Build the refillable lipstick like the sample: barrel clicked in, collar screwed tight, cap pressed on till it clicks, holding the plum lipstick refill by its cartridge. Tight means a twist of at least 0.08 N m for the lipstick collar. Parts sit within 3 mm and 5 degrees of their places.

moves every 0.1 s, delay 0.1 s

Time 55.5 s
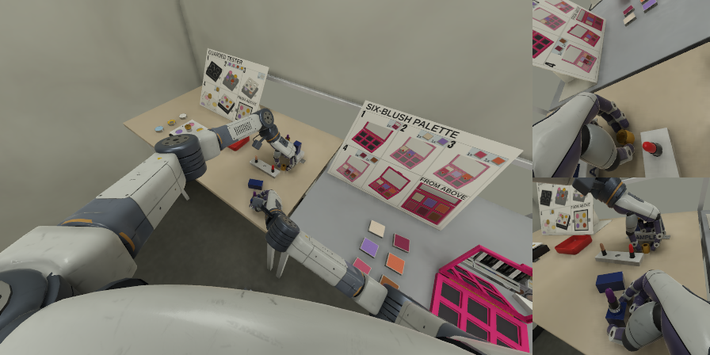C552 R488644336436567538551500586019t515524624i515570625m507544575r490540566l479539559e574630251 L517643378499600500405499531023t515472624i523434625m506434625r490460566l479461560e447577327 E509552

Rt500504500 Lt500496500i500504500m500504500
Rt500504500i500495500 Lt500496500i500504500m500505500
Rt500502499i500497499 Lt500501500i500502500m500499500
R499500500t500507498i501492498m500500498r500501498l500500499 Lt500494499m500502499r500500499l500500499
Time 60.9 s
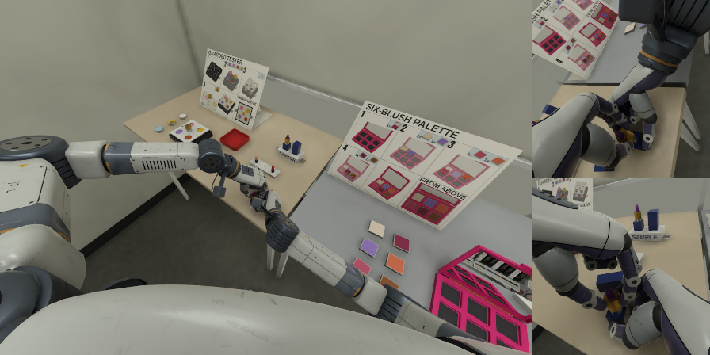C552 R488644336436567538551500586013t515527624i515565625m507545562r490542556l478542551e574630251 L487633336500600501401500487015t516468624i523439625m506438625r490457556l478458551e388564310 E509552

L500501500500517500500
hold
hold
hold
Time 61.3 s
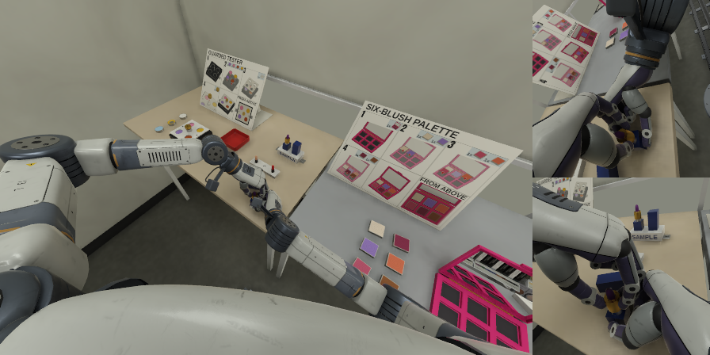C552 R488644336436567538551500586013t515527624i515565625m507545562r490542556l478542551e574630251 L487633336501600501401500512015t516468624i523439625m506438625r490457556l478458551e390565312 E509552

L501500500499506500500t500483495i499508498m500508497
L501500501499514500500t501479492i499511496m500511495
L501501501499531501500t501478492
L501501501500545501500i498511496e530504520
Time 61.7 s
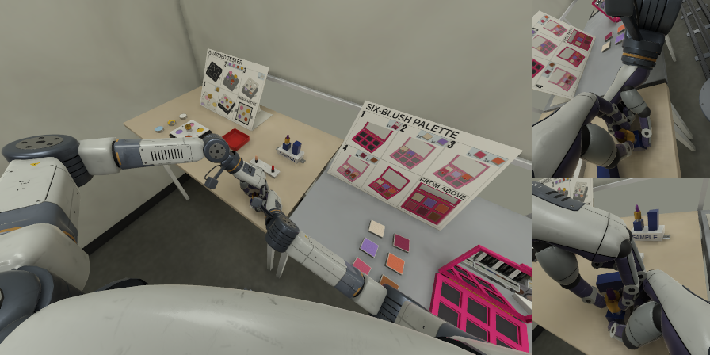C552 R488644336436567538551500586013t515527624i515565625m507545562r490542556l478542551e574630251 L488633336501600501402500521014t516468624i524439625m506439625r490457556l478458551e392566313 E509552

L501500500500555500500
L501500500500557500500t501477492
L501500500499557501500e548502523
L501500500500557501500
